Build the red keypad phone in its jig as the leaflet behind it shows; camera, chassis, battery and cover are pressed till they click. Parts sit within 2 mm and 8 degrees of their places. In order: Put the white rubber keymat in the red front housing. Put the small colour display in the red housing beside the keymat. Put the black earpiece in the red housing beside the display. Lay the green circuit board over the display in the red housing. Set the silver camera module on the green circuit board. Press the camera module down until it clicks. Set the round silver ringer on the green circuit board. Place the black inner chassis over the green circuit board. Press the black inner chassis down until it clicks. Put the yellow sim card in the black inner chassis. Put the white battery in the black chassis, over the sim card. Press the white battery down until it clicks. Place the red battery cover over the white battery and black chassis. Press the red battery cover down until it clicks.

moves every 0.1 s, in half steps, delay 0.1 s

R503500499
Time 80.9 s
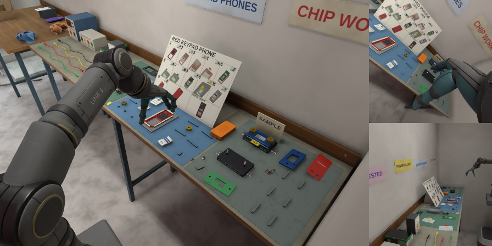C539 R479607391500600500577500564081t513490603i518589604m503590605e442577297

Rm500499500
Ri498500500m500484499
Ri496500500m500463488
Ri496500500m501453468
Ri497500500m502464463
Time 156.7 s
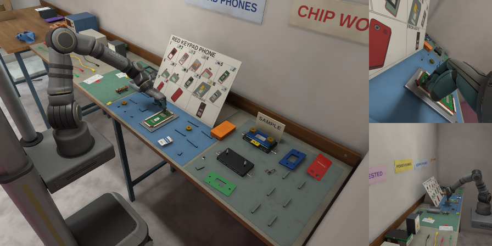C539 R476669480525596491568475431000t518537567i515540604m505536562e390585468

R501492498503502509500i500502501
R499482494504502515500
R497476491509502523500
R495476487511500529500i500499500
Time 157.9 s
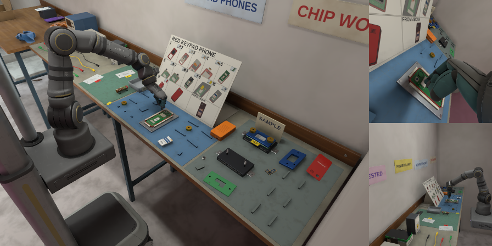C539 R473664478500600500570500428000t518537567i515540605m505536562e394581457

R501500498t500501502i500502501
Rt499499515i498514503
Rt497484532i498531503
Rt496464534i499542499
Rt496455521i500536496
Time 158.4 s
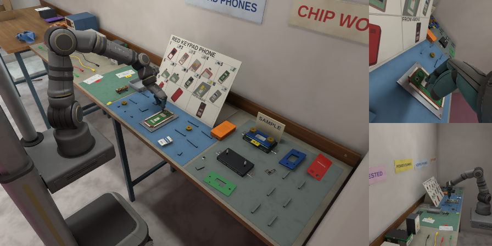C539 R473664478500600500570500428000t517535583i513553608m505536562e394581457

Rt498467506
Rt499482498
hold
hold
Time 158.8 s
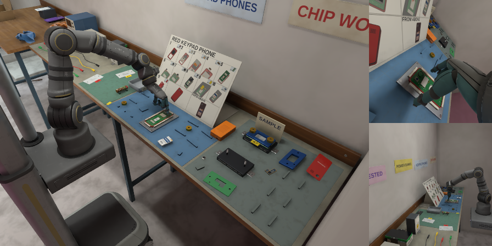C539 R473664478500600500570500428055t513493604i513585605m505536562e394581457

hold
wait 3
R508490491t500509500i500495499
R515482478t500513496i500489492
R528478459501500498500t500516489i500488490
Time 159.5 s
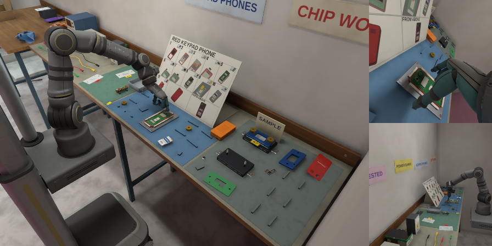C539 R473664478500600500570500428056t513492603i513585605m505536562e395581457

R540480440t500513488i500490487
R556486417502500497500t500511491i500491492
R567492400502500497500t501510496i501490496
R574498386505500496500t501509498i501490499
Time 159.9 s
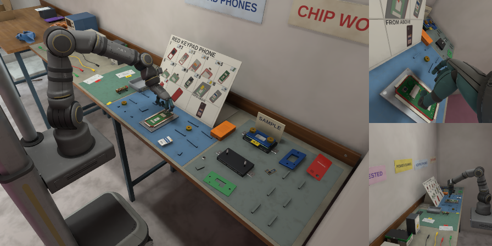C539 R479660469501600501570500428029t513510592i513568593m505536562e396579453

R578500381t501505499i501495500
R580500378503500495500i500495500
R580498378503500495500i500497500
R581500376503500495500
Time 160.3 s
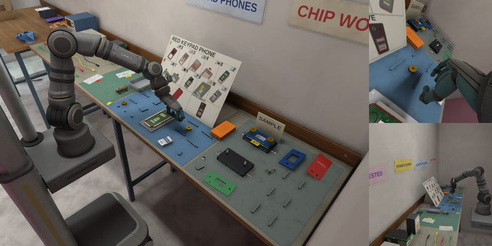C539 R491660450503600504570501428017t514518590i514559592m505536562e400580452

R581500376503500495500t500503500
R580500378503500495500t500502499i501497499
R577502383503500495500t501509497i502490496m500500498
R568510396503500495500t500501500i500499500m500501500
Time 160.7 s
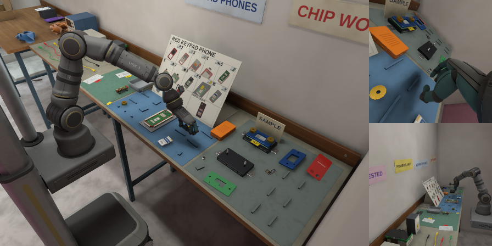C539 R504660430505600506570501428014t514520590i514557591m505536562e410583453

R558524411t500500501i499503501m500500501
R542538434m500500501
R529548457
R516546477501502498500
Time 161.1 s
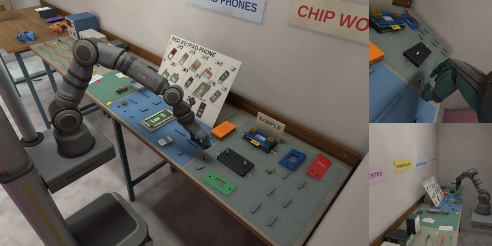C539 R514663414507600507570500428011t514522590i514556591m505537562e421587449

R509538487
R503524495
hold
hold
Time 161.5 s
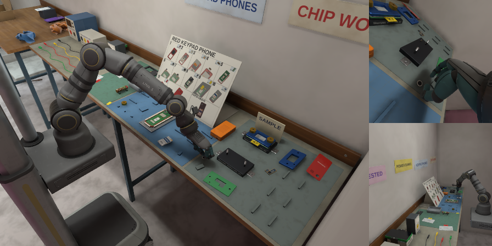C539 R516670411507599508569500428012t514522591i514557591m505537562e426590448

R500500500
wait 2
R504506505
R506514509
R509524511500498500500
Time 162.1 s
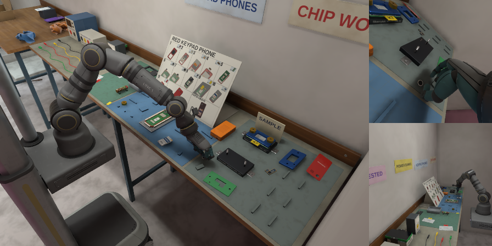C539 R516671411507599508569500428012t514522591i514557591m505537562e426590448

R509528511
R507526507
R504522505
hold
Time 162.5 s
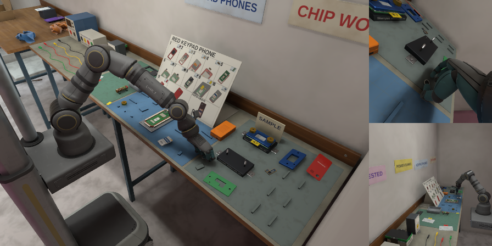C539 R518675412507599508570500428012t514522591i514557591m505537562e428592449

hold
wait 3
Rt500503500i500498500
Rt500505500i500495500
hold
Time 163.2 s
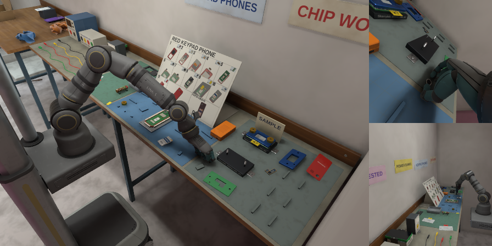C539 R518676412507599508570500428012t514522591i514556591m505537562e429593449

Ri500495500
Rt500502500i500495500
Ri500495500
Ri500497500
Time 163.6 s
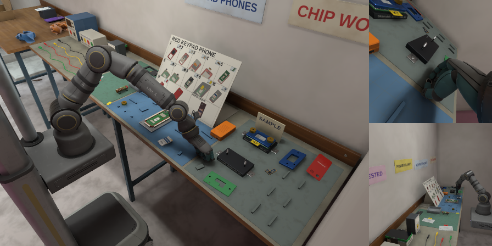C539 R518676412507599508570500428005t514526591i515551592m505537562e429593449

Rt500500499i500498499m500500499
Rt501501498i501498498m500500497
Rt501503498i501496498
Rt501504499m500500497
